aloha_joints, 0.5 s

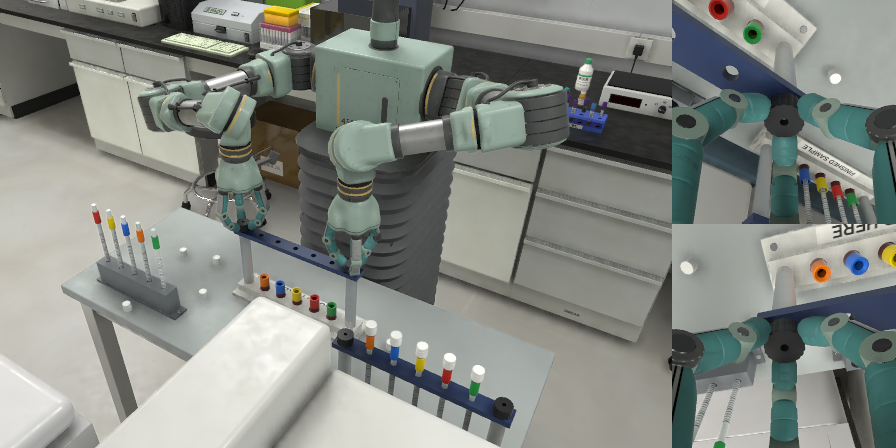R joints 86 24 -73 105 -140 134 163, 466 -81 184, 0 0 -100, 68 73 0, 20, tips 0 -18 146, 16 9 146, -15 9 146. L joints 115 37 -114 109 -101 91 -165, 468 175 186, 0 0 -100, -91 41 0, 20, tips 0 18 145, 16 -9 146, -15 -8 146. Torso joints 337. Base. Camera 1181 557 831, -71 -42 -57, -51 86 1
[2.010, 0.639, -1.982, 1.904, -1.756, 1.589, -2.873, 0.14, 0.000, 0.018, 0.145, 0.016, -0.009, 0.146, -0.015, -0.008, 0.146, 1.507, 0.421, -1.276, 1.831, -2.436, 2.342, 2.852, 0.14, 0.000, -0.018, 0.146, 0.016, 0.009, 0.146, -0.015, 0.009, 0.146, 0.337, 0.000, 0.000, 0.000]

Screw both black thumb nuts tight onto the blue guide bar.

[2.010, 0.639, -1.982, 1.904, -1.755, 1.590, -2.882, 0.18, 0.000, 0.022, 0.146, 0.018, -0.011, 0.146, -0.018, -0.010, 0.147, 1.509, 0.421, -1.277, 1.831, -2.435, 2.343, 2.851, 0.18, 0.000, -0.022, 0.146, 0.019, 0.011, 0.146, -0.018, 0.011, 0.147, 0.337, 0.000, 0.000, 0.000]
